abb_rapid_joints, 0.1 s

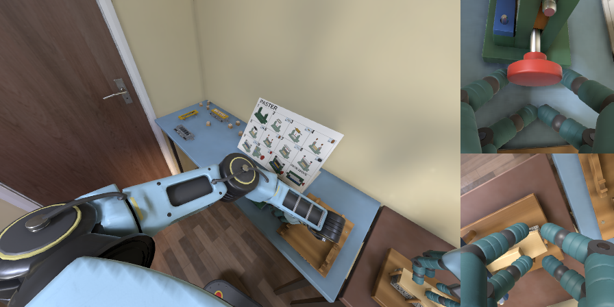R joints 67 85 -68 126 88 -90 -4, 371 -332 191, 0 0 -100, 71 71 0, 10, tips 19 -15 131, 19 11 130, -19 12 130, -19 -13 130. L joints 75 -17 -120 58 -120 94 70, 485 5 35, 40 57 -72, 91 -34 23, 43, tips 19 27 131, 19 -32 132, -19 -7 125, -19 8 125. Torso joints 714. Base. Camera 126 37 637, 62 34 -71, 48 -88 0
T_ROB_R: MoveAbsJ [66.8,85.5,-68.1,126.4,87.7,-89.9,-4.5], vmax, fine, tool0;
T_ROB_R: g_MoveTo 10.0;
T_ROB_R: Set_thumb [18.7,-15.2,131.3];
T_ROB_R: Set_index [18.6,11.0,129.9];
T_ROB_R: Set_middle [-18.6,12.5,130.1];
T_ROB_R: Set_ring [-18.6,-12.7,130.3];
T_ROB_L: MoveAbsJ [75.0,-16.6,-120.1,58.2,-119.7,93.8,70.3], vmax, fine, tool0;
T_ROB_L: g_MoveTo 43.3;
T_ROB_L: Set_thumb [19.1,27.4,131.4];
T_ROB_L: Set_index [18.6,-32.1,131.8];
T_ROB_L: Set_middle [-18.6,-6.6,125.3];
T_ROB_L: Set_ring [-18.6,7.9,125.1];
Set_torso [714.5];
Set_base [0.0,0.0,0.0];

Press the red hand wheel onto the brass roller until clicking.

T_ROB_R: MoveAbsJ [66.8,85.4,-68.1,126.4,87.6,-90.0,-4.4], vmax, fine, tool0;
T_ROB_R: g_MoveTo 77.4;
T_ROB_R: Set_thumb [18.7,-48.0,131.3];
T_ROB_R: Set_index [18.6,47.9,131.2];
T_ROB_R: Set_middle [-18.6,48.8,131.2];
T_ROB_R: Set_ring [-18.6,-49.0,131.5];
T_ROB_L: MoveAbsJ [75.1,-16.7,-120.1,58.2,-119.7,93.8,70.4], vmax, fine, tool0;
T_ROB_L: g_MoveTo 49.2;
T_ROB_L: Set_thumb [19.1,31.4,131.3];
T_ROB_L: Set_index [18.6,-36.2,131.8];
T_ROB_L: Set_middle [-18.6,-11.6,126.3];
T_ROB_L: Set_ring [-18.6,12.9,126.2];
Set_base [0.0,0.1,0.0];
